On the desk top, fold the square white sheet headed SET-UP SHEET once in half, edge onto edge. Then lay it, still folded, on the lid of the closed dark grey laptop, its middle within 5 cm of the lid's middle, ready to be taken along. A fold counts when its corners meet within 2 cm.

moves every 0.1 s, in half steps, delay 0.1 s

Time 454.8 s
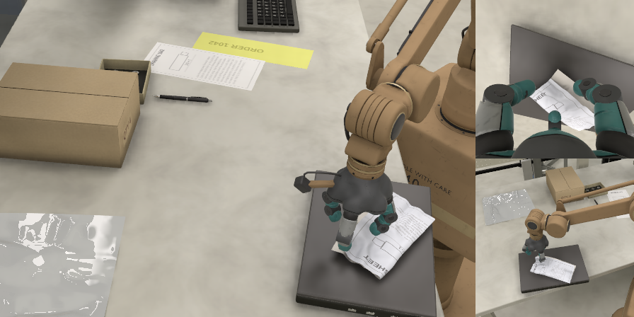C539 R559705458499600498540502591063t500458619i536521620m464521620e620613540

hold
hold
hold
R500500500500454500500t500501500i498499500m502499500
R500500502500408500500t500505500i495497500m505497500
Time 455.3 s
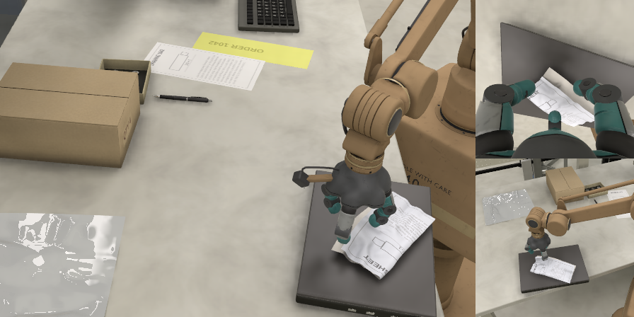C539 R559704460500600500538500592063t500458619i536521620m464521620e620613540

R500498502500386500500
R500498500500386500500t500505500i495497500m505497500
R500500500500386500500t500505500m504498499
R500500500500386500500t500501500i498499499m502499499
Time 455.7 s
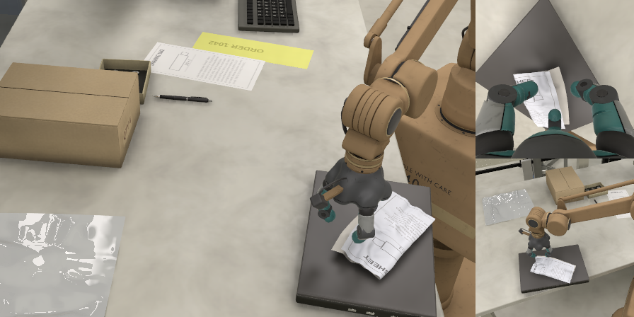C539 R559704460500600500470500595053t500462619i532518620m468518620e620613540

R500500500500384500500t500505498i493496497m507496497
R500498500500384502500t500501500i499499500m501499500
R500500500500384502500t500502499i497498499m503499499
R500500502500386500500t500506498i493496497m507496497
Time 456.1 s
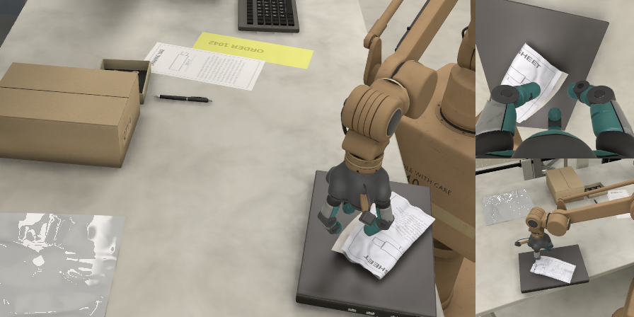C539 R559704460499600500406500533044t500466619i527516619m472516619e620613540

R500500502502386500500t500500501i501501501m499501501
R500498500502386500500t500500501i499500500m501500500
R502498500500384500500i505503502m496503502
R504500498500392500500i503502501
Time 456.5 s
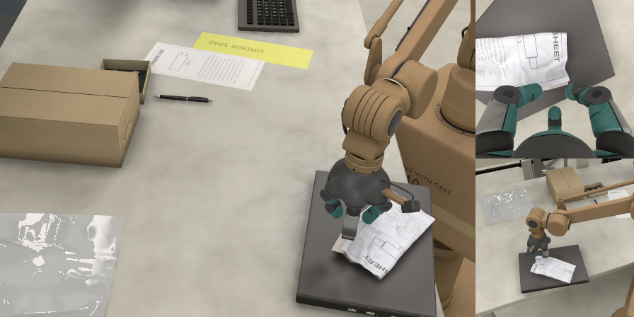C539 R559704460499600500407500463041t500468619i526515619m474515618e620613540

R517508487502430500500
R532514472502472498500
R538518465502496498500
R532514472
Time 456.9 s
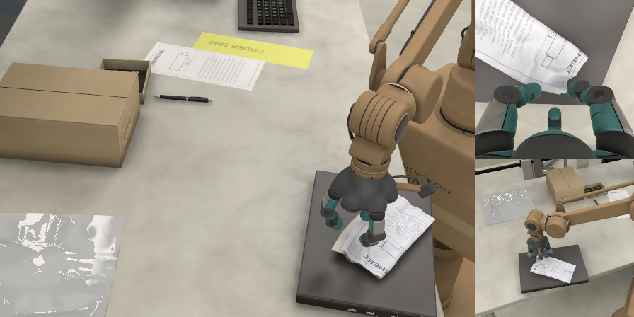C539 R564706456500600501438501421045t500467619i528516619m471516619e621614537

R519508485
R508502495
R502500500
hold
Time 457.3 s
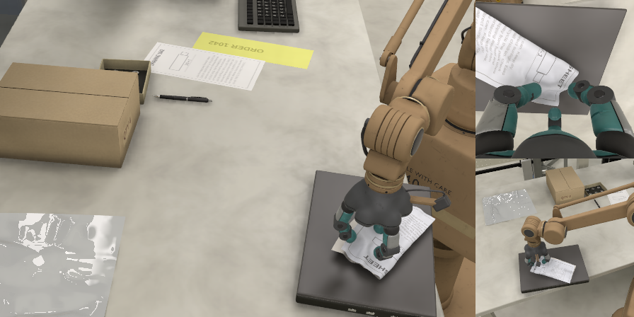C539 R567708453500600501438501422045t500467619i529517619m471517619e622615536

R500500500
R498510502
R498522504
R498528502
R500528500
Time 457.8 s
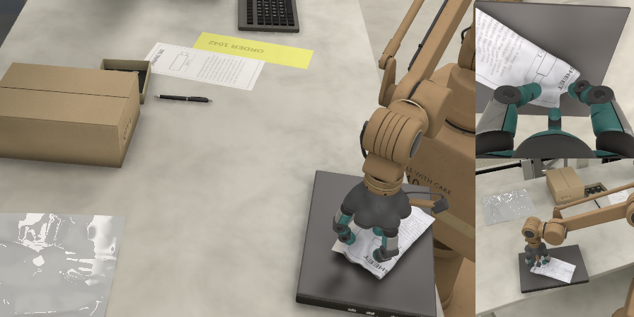C539 R567711453500600501438501422045t500467619i529517619m471517619e621616535

R500526500
R500524502
R500520502
R500514500
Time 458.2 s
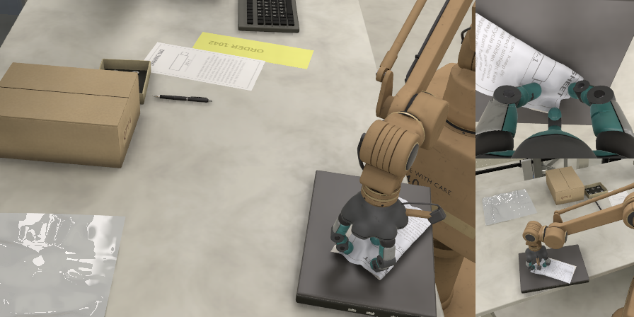C539 R567716454500600501438501422045t500467619i529517619m471517619e620617533

R500510500
R500508500
R500506500t500499500
R500506500
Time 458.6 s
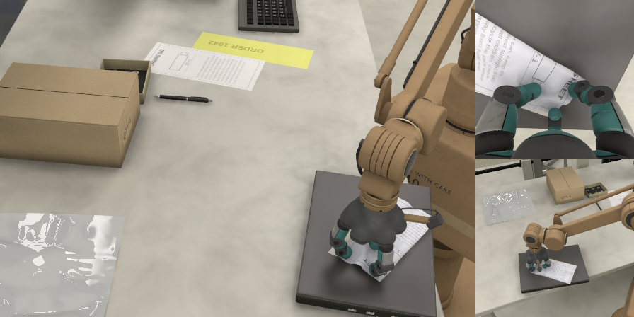C539 R567719453500600501438501422045t500467619i529517619m471517619e619618532

hold
Rt500499501
hold
Ri501501501
Rt500507501
Rt500510501
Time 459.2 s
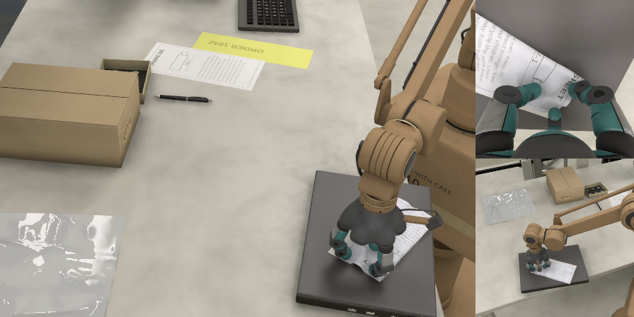C539 R567719453501600501438501422045t500467619i528516619m471517619e619618532

Rt500510500
R500504498500500500500
hold
Rt500502499
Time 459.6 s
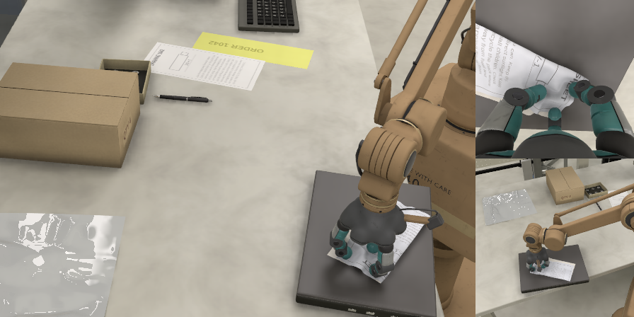C539 R567719454501600501438502422041t500475621i530517620m471517619e619618532

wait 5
Rt500507500
hold
hold
Rt500504499
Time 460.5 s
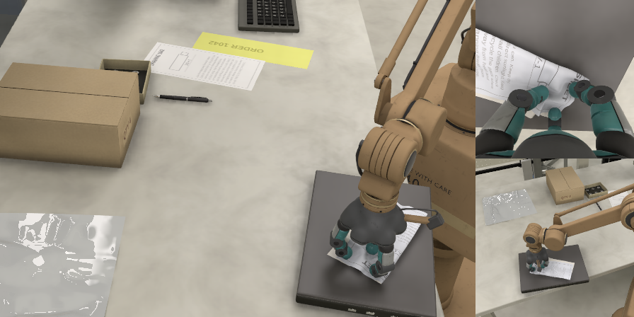C539 R567719454501600501438502422038t500479621i530517620m471517619e619618532

hold
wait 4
R498500500
R498490500
R500464500
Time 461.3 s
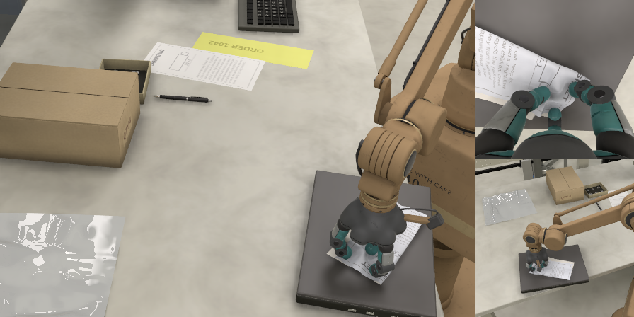C539 R567718453501600501438502422037t500481621i530517620m471517619e619618532

R500440504
R499432522
R499442544
R499464570
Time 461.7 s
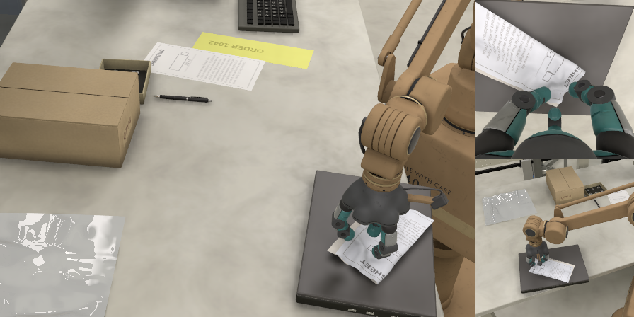C539 R567707456501600501438501422036t500482620i530517620m471517619e621614537

R496484584
R494496593
R494498591498500502500
R496496590
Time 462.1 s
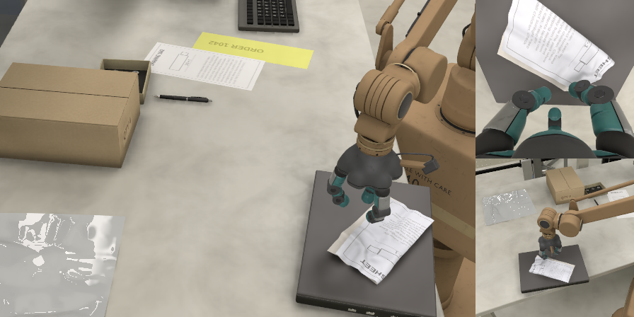C539 R565704476500600500438500422036t500482620i530517620m471517619e627606551

R498496586
R497498572
R498498554
R498498530
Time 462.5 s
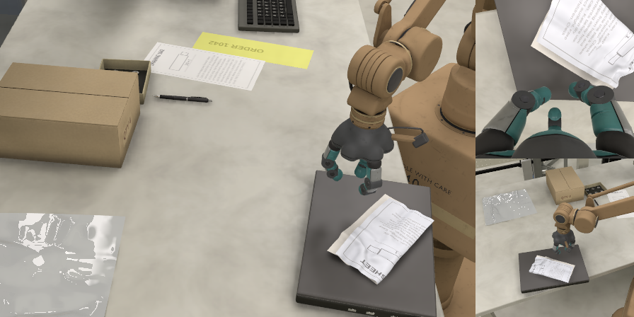C539 R565703490500600499438499422036t500482620i530517620m471517619e630603558

hold
hold
hold
R481500481
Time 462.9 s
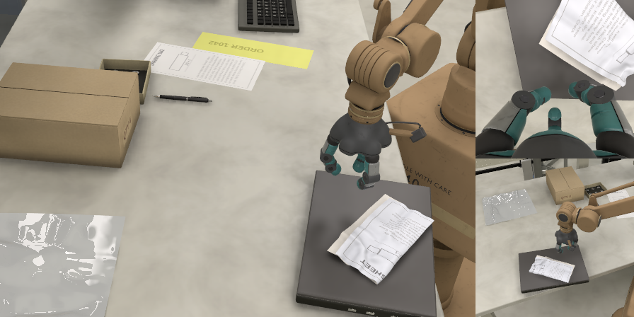C539 R565703492500600500438500422036t500482620i530517620m471517619e631602560

R457502461
R436504442
R430502436
R430500434
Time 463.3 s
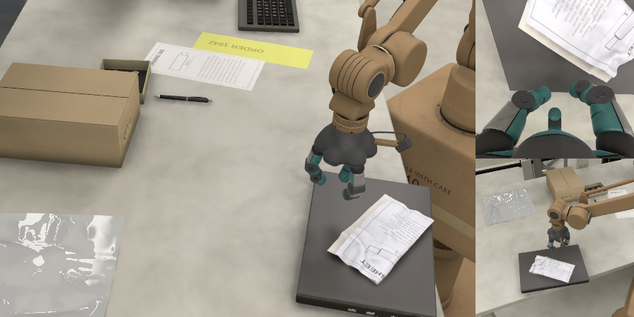C539 R555704483500600500438500422036t500482620i530517620m471517619e625605554

R430502434
R432504438
R436502442
R447500453
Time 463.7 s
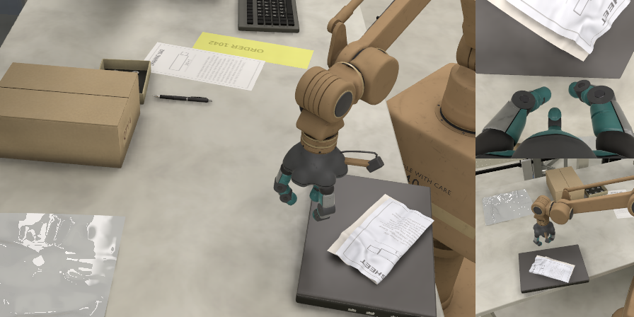C539 R539704468500600500438501422036t500482620i530517620m471517619e611617541

R462500464
R479500481
hold
hold
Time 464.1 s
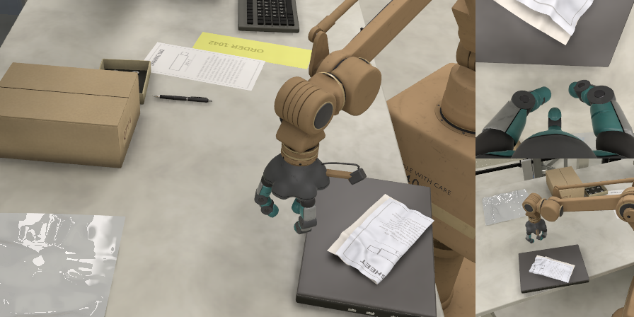C539 R534704464500600500438500422036t500482620i530517620m471517619e608621537

hold
R503484516t500489499i495497499m504498500
R504466530t500484500i498499499m501499500
R505456540t500485499i502501499m498501500
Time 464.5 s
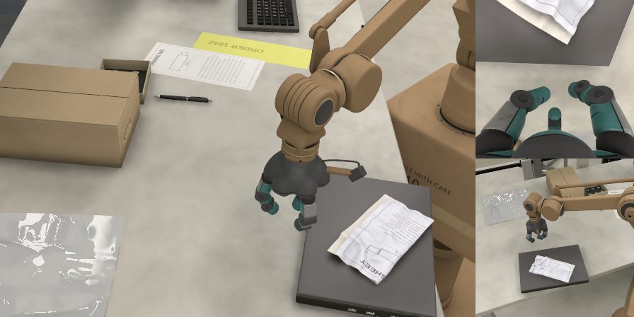C539 R534701466500600500438500422038t500476620i527516620m473516619e609619540

R505456540t500485500i506504500m494504500
R505458540t500487500i509505500m491505500
R505458540t500487500i511506500m489506500
R505458540t500487500i511506500m489507500
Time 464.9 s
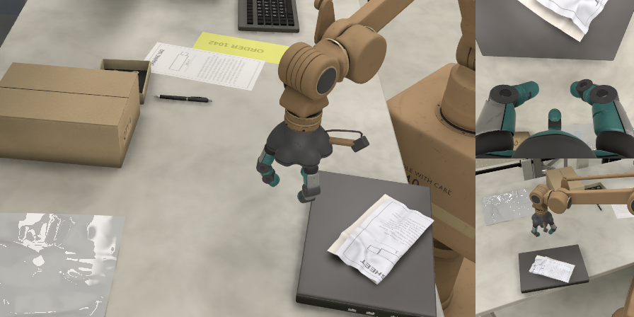C539 R535694474500600500438500422056t500461620i533519619m467519619e612614544

R505456540t500488500i512507500m488507500
R505456540t500488500i512507500m488507500
R504458538t500488500i512507500m488507500
R502464534t500488500i511507500m489507500
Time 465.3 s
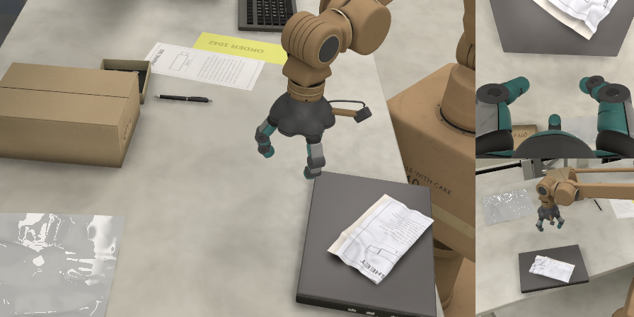C539 R536685482500600500438500422084t500447620i545526620m455526620e616610551

R504470530t500488500i511506500m489507500
R503480518t500488500i511506500m489506500
Rt500488500i511507500m489506500
Rt500488500i511507500m489506500
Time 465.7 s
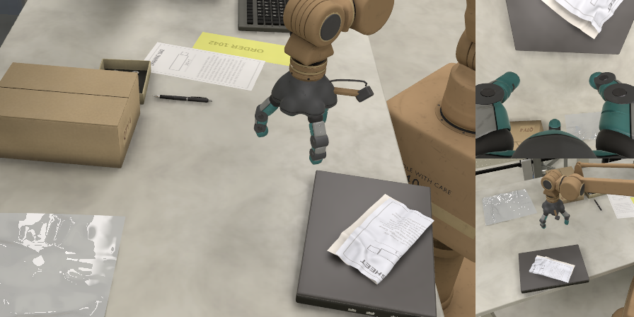C539 R536679487500600500438500422116t500431620i559534620m441534620e619607555

Rt500489500i511506500m489506500
hold
Rt500496499
hold
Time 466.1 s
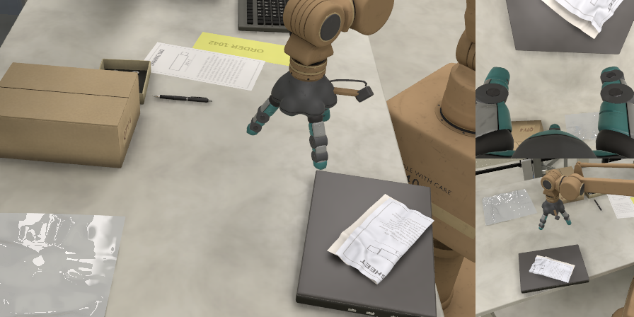C539 R536680487500600500438500422133t500421620i570540620m430541619e619607555

hold
Rt500499500
hold
hold
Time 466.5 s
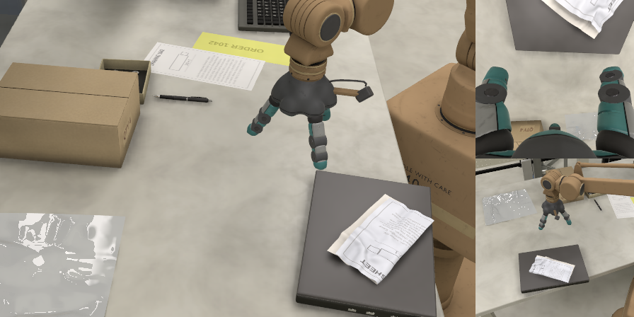C539 R536680487500600500438500422133t500419619i570540620m431540620e619607555

hold
hold
hold
hold
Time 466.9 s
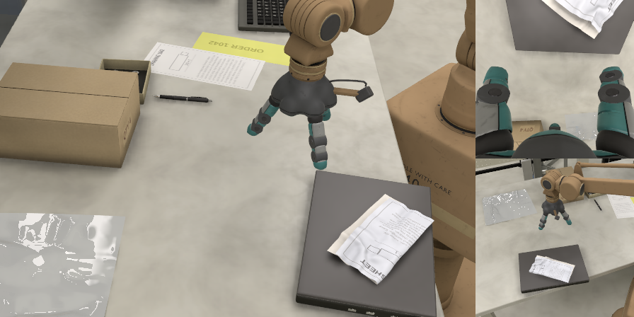C539 R536680487500600500438500422133t500419620i570540620m431540620e619607555

done
